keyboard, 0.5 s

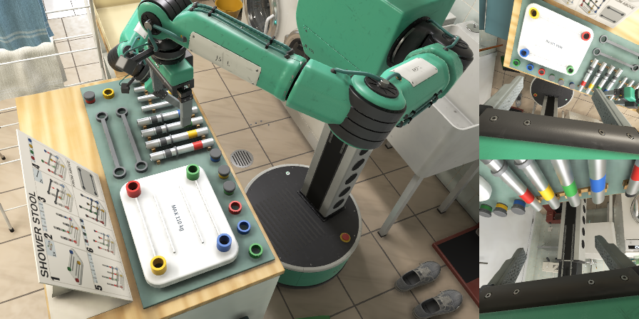R -108 907 962, 77 64 -2, -16 23 96, 110. L -90 611 629, 0 100 0, -56 0 83, 110. Base. Camera 1906, 7 78 62, 100 -8 0

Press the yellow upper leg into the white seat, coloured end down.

R> d7 f16 s37 i8 q9 j5
